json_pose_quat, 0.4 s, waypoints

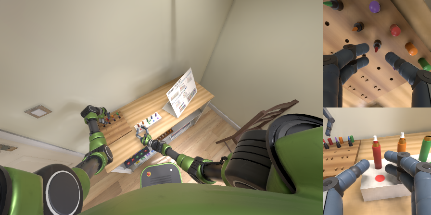R 472 118 68, 91 40 -9, 40 -92 0, 23, tips 0 -20 146, 12 19 147, -12 19 147. L 593 402 77, -7 3 -100, 92 -38 -8, 24, tips 0 21 145, 12 -20 146, -12 -20 146. Base. Camera 102 -9 939, 54 -8 -84, -15 -99 0
{"right": {"position": [0.472, 0.118, 0.068], "rotation": [0.137, -0.724, -0.150, -0.659], "gripper": 0.023, "thumb": [0.000, -0.020, 0.146], "index": [0.012, 0.019, 0.147], "middle": [-0.012, 0.019, 0.147]}, "left": {"position": [0.593, 0.402, 0.077], "rotation": [0.033, -0.830, -0.556, 0.018], "gripper": 0.024, "thumb": [0.000, 0.021, 0.145], "index": [0.012, -0.020, 0.146], "middle": [-0.012, -0.020, 0.146]}, "base": [0.000, 0.000, 0.000]}

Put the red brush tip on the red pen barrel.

{"right": {"position": [0.500, 0.131, 0.066], "rotation": [0.136, -0.731, -0.151, -0.652]}, "left": {"position": [0.593, 0.401, 0.031], "rotation": [0.033, -0.830, -0.556, 0.020], "gripper": 0.025, "index": [0.012, -0.021, 0.146], "middle": [-0.012, -0.020, 0.147]}}
